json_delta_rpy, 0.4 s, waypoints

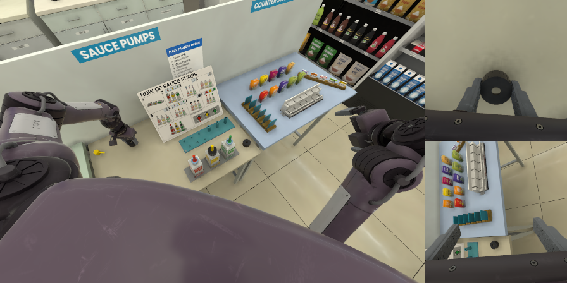R 494 -288 1192, 64 0 -77, -58 -65 -49, 110. L 389 596 817, 0 0 -100, -24 97 0, 42. Base. Camera 119 24 1578, 47 15 -87, 31 -95 0

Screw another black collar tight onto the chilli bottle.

{"right": {"position": {"x": -0.9, "y": -0.4, "z": 0.2}, "rotation": {"roll": 0.1, "pitch": 0.0, "yaw": 0.0}}, "left": {"position": {"x": -6.9, "y": -91.5, "z": 73.4}, "rotation": {"roll": -0.3, "pitch": -0.2, "yaw": 24.6}, "grip": 0.34}, "base": {"forward": 0.0, "left": -0.1, "turn_left": 0.0}}
